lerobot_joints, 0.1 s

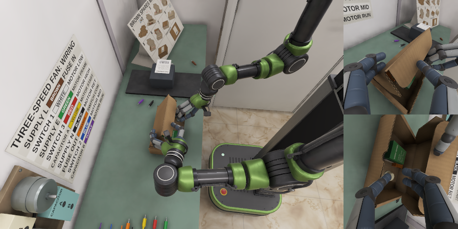R joints -26 -13 113 1 -86 -4, 467 -15 957, 69 41 -59, 51 30 81, 23, tips 0 -29 150, 12 11 147, -12 10 146. L joints 10 4 89 73 -111 16, 521 79 1010, 45 -78 -43, -85 -53 6, 64, tips 0 42 145, 12 -39 147, -12 -39 147. Torso joints 755. Base. Camera 425 430 1706, 9 -52 -85, -99 -12 -4
{"right_j1.pos": -26.4, "right_j2.pos": -12.8, "right_j3.pos": 112.9, "right_j4.pos": 1.2, "right_j5.pos": -86.1, "right_j6.pos": -4.2, "right_grip.pos": 18, "right_thumb_x.pos": 0.0, "right_thumb_y.pos": -29.1, "right_thumb_z.pos": 149.9, "right_index_x.pos": 11.5, "right_index_y.pos": 11.2, "right_index_z.pos": 146.5, "right_middle_x.pos": -11.5, "right_middle_y.pos": 10.3, "right_middle_z.pos": 146.3, "left_j1.pos": 9.8, "left_j2.pos": 3.6, "left_j3.pos": 88.8, "left_j4.pos": 72.9, "left_j5.pos": -111.3, "left_j6.pos": 15.6, "left_grip.pos": 51, "left_thumb_x.pos": 0.0, "left_thumb_y.pos": 42.0, "left_thumb_z.pos": 145.3, "left_index_x.pos": 11.5, "left_index_y.pos": -38.7, "left_index_z.pos": 146.6, "left_middle_x.pos": -11.5, "left_middle_y.pos": -39.4, "left_middle_z.pos": 146.8, "t1.pos": 755.3, "forward.pos": 0.0, "left.pos": 0.0, "turn_left.pos": 0.0}

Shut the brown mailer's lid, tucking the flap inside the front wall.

{"right_j1.pos": -18.9, "right_j2.pos": -19.1, "right_j3.pos": 121.1, "right_j4.pos": 3.4, "right_j5.pos": -87.0, "right_j6.pos": -13.4, "right_grip.pos": 29, "right_thumb_x.pos": 0.0, "right_thumb_y.pos": -38.6, "right_thumb_z.pos": 149.7, "right_index_x.pos": 11.5, "right_index_y.pos": 10.8, "right_index_z.pos": 146.4, "right_middle_x.pos": -11.5, "right_middle_y.pos": 10.7, "right_middle_z.pos": 146.6, "left_j1.pos": 9.0, "left_j2.pos": 1.2, "left_j3.pos": 89.5, "left_j4.pos": 65.3, "left_j5.pos": -111.3, "left_j6.pos": 4.5, "left_grip.pos": 48, "left_thumb_x.pos": 0.0, "left_thumb_y.pos": 39.1, "left_thumb_z.pos": 145.3, "left_index_x.pos": 11.5, "left_index_y.pos": -39.0, "left_index_z.pos": 146.7, "left_middle_x.pos": -11.5, "left_middle_y.pos": -38.8, "left_middle_z.pos": 146.8, "t1.pos": 755.3, "forward.pos": 0.0, "left.pos": -0.1, "turn_left.pos": 0.0}
